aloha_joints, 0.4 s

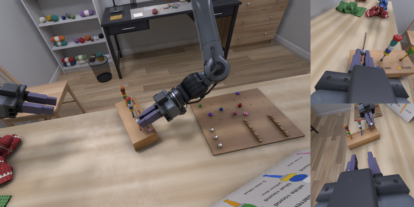R joints 2 68 -65 99 -20 28 10, 210 -225 191, 7 85 -52, 100 -7 0, 30. L joints 4 12 -19 48 -68 7 -39, 297 33 97, 6 -93 -37, -100 -3 -8, 13. Torso joints 786. Base. Camera 648 17 512, -70 14 -70, 29 95 -10
[0.071, 0.217, -0.333, 0.832, -1.189, 0.114, -0.689, 0.14, 0.037, 1.189, -1.134, 1.729, -0.345, 0.485, 0.168, 0.32, 0.786, 0.000, 0.000, 0.000]

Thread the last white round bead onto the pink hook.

[0.084, 0.214, -0.342, 0.803, -1.184, 0.123, -0.702, 0.31, 0.037, 1.189, -1.134, 1.729, -0.346, 0.486, 0.167, 0.32, 0.786, 0.000, 0.000, 0.000]
